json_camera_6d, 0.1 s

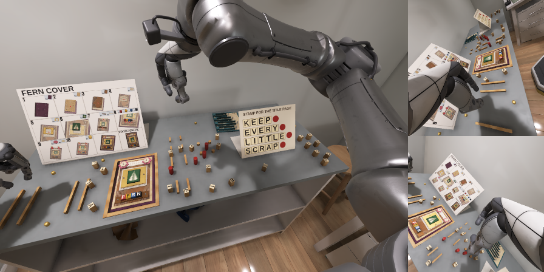R -75 -98 412, -1 75 67, -59 -54 60, 15, tips 16 27 122, 18 71 124, 7 47 80, -11 43 71. L -510 120 445, 0 75 66, -73 45 -51, 11, tips 15 -31 134, 17 -69 136, 7 -47 80, -11 -44 71. Base. Head -13 41. Camera 538, 0 -75 -66
{"right": {"position": [-0.075, -0.098, 0.412], "rotation": [-0.806, 0.387, -0.448, -0.591, -0.543, 0.597], "gripper": 0.015, "thumb": [0.016, 0.027, 0.122], "index": [0.018, 0.071, 0.124], "middle": [0.007, 0.047, 0.080], "ring": [-0.011, 0.043, 0.071]}, "left": {"position": [-0.510, 0.120, 0.445], "rotation": [0.686, 0.484, -0.543, -0.728, 0.454, -0.514], "gripper": 0.011, "thumb": [0.015, -0.031, 0.134], "index": [0.017, -0.069, 0.136], "middle": [0.007, -0.047, 0.080], "ring": [-0.011, -0.044, 0.071]}, "base": [0.000, 0.000, 0.000], "head": [-0.231, 0.722]}

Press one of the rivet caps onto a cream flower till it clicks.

{"right": {"position": [-0.003, -0.123, 0.443], "rotation": [-0.831, 0.369, -0.417, -0.557, -0.553, 0.619], "gripper": 0.011, "thumb": [0.017, 0.031, 0.122], "index": [0.017, 0.070, 0.124], "middle": [0.007, 0.047, 0.080], "ring": [-0.011, 0.043, 0.072]}, "left": {"position": [-0.511, 0.120, 0.444], "rotation": [0.686, 0.484, -0.543, -0.728, 0.454, -0.514], "gripper": 0.011, "thumb": [0.015, -0.031, 0.134], "index": [0.017, -0.069, 0.136], "middle": [0.006, -0.047, 0.080], "ring": [-0.011, -0.043, 0.071]}, "base": [0.000, 0.000, 0.000], "head": [-0.232, 0.722]}
